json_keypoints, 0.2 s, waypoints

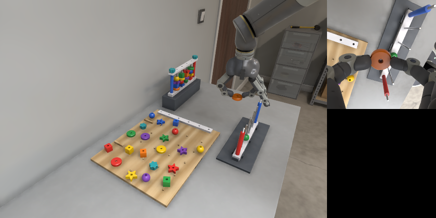R 555 -267 203, -2 -21 -98, -98 -20 6, 30, tips 0 -29 158, 30 100 173, 0 25 160, -30 105 172. Base. Camera 469 536 595, 40 -76 -52, -88 -47 1
{"arm": {"points": [556.8, -241.5, 320.2, 579.1, -261.7, 201.3, 529.9, -271.9, 204.5], "thumb": [0.0, -29.1, 158.2], "index": [30.3, 100.2, 173.4], "middle": [0.0, 24.6, 160.0], "ring": [-30.3, 104.8, 171.9]}, "base": [0.0, 0.0, 0.000]}

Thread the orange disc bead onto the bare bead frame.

{"arm": {"points": [492.7, -302.2, 315.0, 509.1, -322.9, 196.5, 473.6, -331.7, 198.9], "thumb": [0.0, -25.7, 156.9], "index": [30.3, 100.3, 173.3], "middle": [0.0, 20.4, 158.3], "ring": [-30.3, 104.7, 172.0]}, "base": [-0.1, 0.0, -0.001]}
